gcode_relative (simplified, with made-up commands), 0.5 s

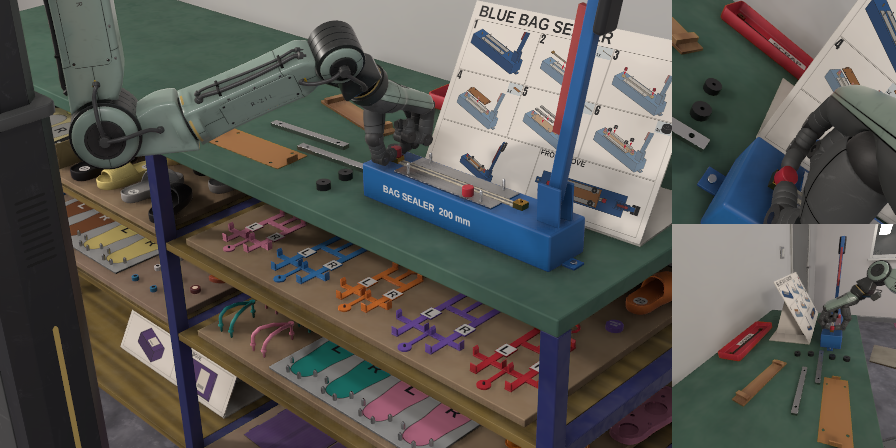R 488 -175 62, 8 0 -100, 100 -1 8, 2, tips 22 40 125, 25 70 128, 8 54 76, -13 51 67. Base. Camera -673 -1318 795, 59 66 -46, 73 -68 -5

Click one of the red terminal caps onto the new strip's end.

G91 G1 X0.2 Y0.5 Z22.0 A0.0 B0.0 C0.0 S0.0
M100 (thumb) -0.6 0.3 -1.4
M100 (index) -0.5 -0.9 -1.5
